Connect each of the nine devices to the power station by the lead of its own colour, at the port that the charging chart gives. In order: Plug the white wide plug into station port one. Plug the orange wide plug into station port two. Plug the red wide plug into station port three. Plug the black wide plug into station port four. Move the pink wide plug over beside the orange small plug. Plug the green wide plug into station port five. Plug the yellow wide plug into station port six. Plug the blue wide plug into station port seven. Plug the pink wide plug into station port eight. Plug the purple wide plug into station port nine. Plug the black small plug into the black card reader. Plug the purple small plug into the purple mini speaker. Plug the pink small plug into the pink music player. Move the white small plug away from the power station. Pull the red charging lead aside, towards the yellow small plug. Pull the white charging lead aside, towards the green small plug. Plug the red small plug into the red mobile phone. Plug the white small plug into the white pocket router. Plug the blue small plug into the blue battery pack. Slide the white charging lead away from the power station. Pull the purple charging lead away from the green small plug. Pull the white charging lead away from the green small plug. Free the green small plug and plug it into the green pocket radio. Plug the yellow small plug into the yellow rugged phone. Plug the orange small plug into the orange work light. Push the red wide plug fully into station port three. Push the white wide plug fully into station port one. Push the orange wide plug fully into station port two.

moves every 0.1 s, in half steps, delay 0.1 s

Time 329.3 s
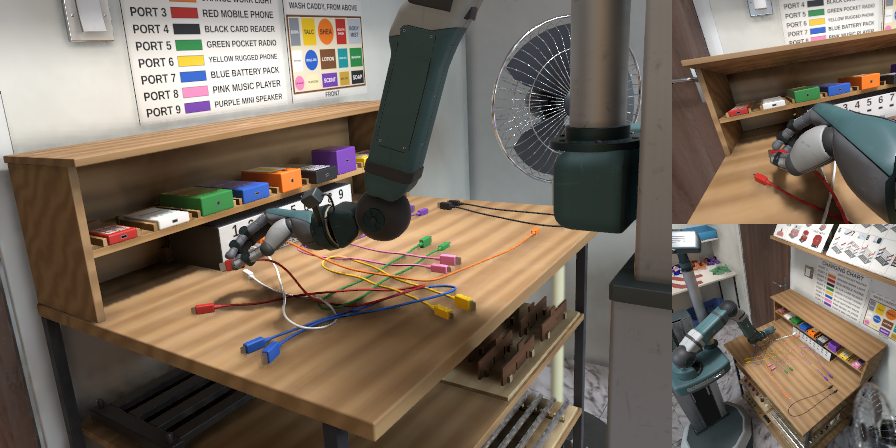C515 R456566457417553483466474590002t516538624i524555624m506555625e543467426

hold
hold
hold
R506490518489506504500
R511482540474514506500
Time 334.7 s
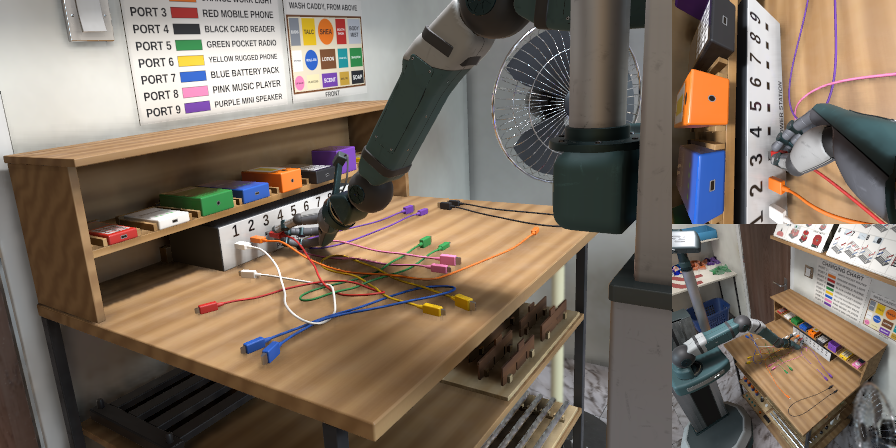C515 R466573520404508526522576560000t514539623i523553624m502554625e553483448

R491498504510492492500
R486496507
R482496508502498499500
R478496507497502503500
R475494509
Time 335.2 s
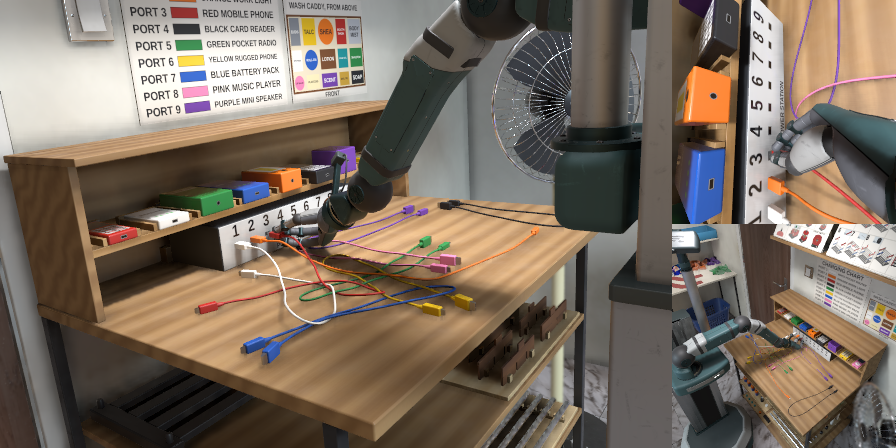C515 R466573521403510524523574563000t516539623i523553624m505554625e553483448

R479494511
R485496511
hold
R491496504
hold
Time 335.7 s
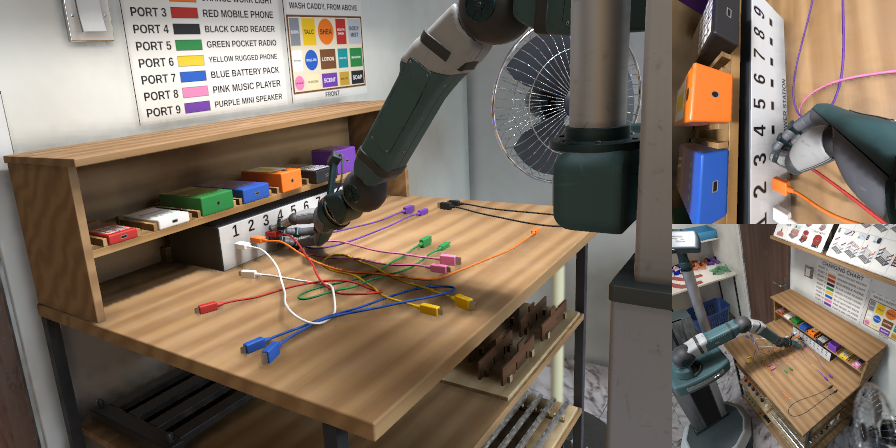C515 R464573522403509524523575562000t519540623i523553624m505554625e552485448

R491496502
hold
hold
R499496498t498519492m500489494
R503496495t498518493m500490495
R505498495t497516493i499494497
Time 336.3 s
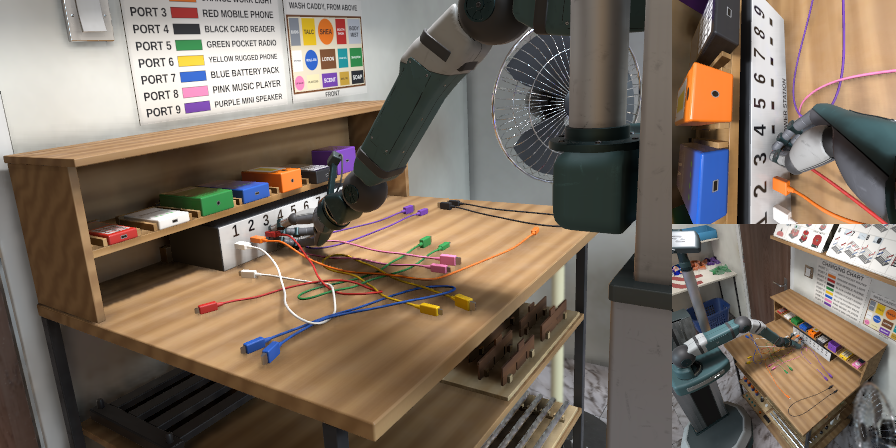C515 R464573521403509524523575562000t519541623i523554624m505554625e552484448

Rt497515494
Rt497514494
R503498497i499494498
Ri499495498
R498498500
R495498503t497510496i499496499m500492496
Rt499504499i500499500m500497499
